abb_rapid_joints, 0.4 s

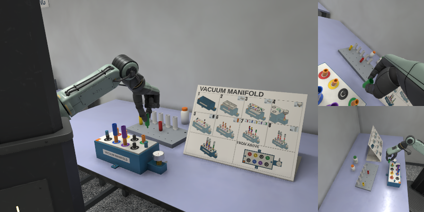R joints 81 -4 115 20 -75 -29, 237 -436 183, 5 -6 -100, 63 -78 8, 4, tips 19 40 148, 22 71 150, 8 54 76, -13 51 67. Torso joints 806. Base. Camera -722 -107 545, 88 -35 -31, -39 -92 -6
MoveAbsJ [81.0,-3.7,115.2,20.0,-74.9,-28.6], vmax, fine, tool0;
g_MoveTo 3.5;
Set_thumb [19.0,40.2,148.2];
Set_index [21.9,71.4,149.8];
Set_middle [8.4,54.3,76.2];
Set_ring [-13.5,51.2,67.0];
Set_torso [806.5];
Set_base [0.0,0.0,0.0];

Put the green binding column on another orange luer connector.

MoveAbsJ [84.0,-8.5,120.4,19.7,-75.8,-28.1], vmax, fine, tool0;
g_MoveTo 0.0;
Set_thumb [21.4,57.1,143.1];
Set_index [24.3,54.9,144.0];
Set_middle [8.3,53.4,76.7];
Set_base [0.1,0.0,0.0];
